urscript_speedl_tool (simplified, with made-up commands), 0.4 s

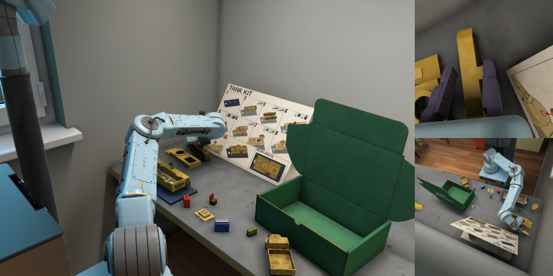R -36 618 1343, -35 64 68, 89 0 46, 35. Camera 663, 1 41 91, 100 -1 0

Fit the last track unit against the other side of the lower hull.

speedl(in_tool([0.000, 0.000, 0.000, 0.00, 0.00, 0.00]), a=5)
rq_move(175)
